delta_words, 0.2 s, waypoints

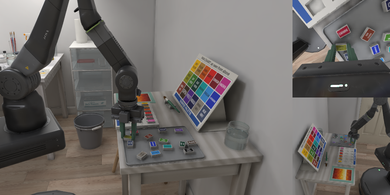R -59 468 746, 1 100 0, 96 -1 -27, 30. Base. Camera 1292, 1 39 92, 100 -2 0

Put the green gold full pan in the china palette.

R up 14 away 2 close 4 B500500500
